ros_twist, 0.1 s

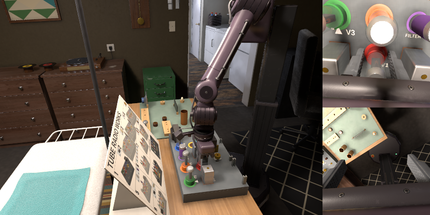R 437 89 573, 0 0 -100, 0 -100 0, 110. L 136 682 61, 0 0 -100, 47 -88 0, 42. Base. Camera 41 1250 595, 35 -81 -46, -93 -38 -5

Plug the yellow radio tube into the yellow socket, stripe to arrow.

right_twist: {linear: {x: -0.001, y: -0.003, z: 0.002}, angular: {x: 0.00, y: 0.00, z: 0.00}}
right_gripper: {position: 0.110}
left_twist: {linear: {x: -0.003, y: -0.008, z: 0.018}, angular: {x: 0.00, y: 0.00, z: 0.00}}
left_gripper: {position: 0.042}
cmd_vel: {linear: {x: 0.000, y: 0.000}, angular: {z: 0.00}}
